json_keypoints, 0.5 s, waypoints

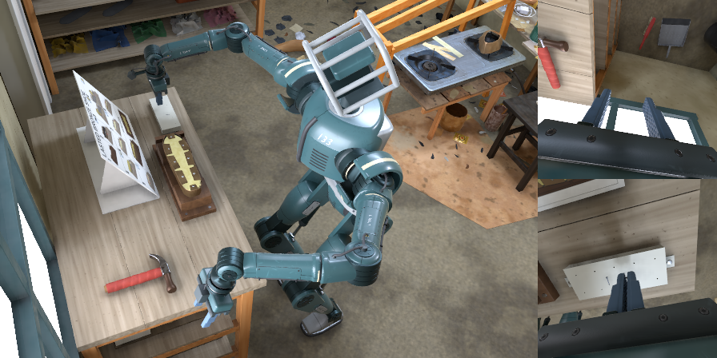R 442 -586 65, -1 0 -100, 0 -100 0, 3. L 591 352 201, 34 -1 -94, 2 100 0, 51. Base. Camera 762 949 1476, -30 -57 -77, -91 40 7
{"right": {"points": [442.5, -586.7, 185.2, 441.6, -574.8, 65.2, 441.7, -597.6, 65.1]}, "left": {"points": [550.2, 352.7, 313.7, 592.0, 386.8, 200.9, 590.6, 316.3, 201.1]}, "base": [0.0, 0.0, 0.000]}

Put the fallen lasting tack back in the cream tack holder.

{"right": {"points": [440.7, -584.2, 174.4, 439.8, -571.2, 54.4, 439.8, -596.3, 54.3]}, "base": [0.0, -0.1, 0.000]}
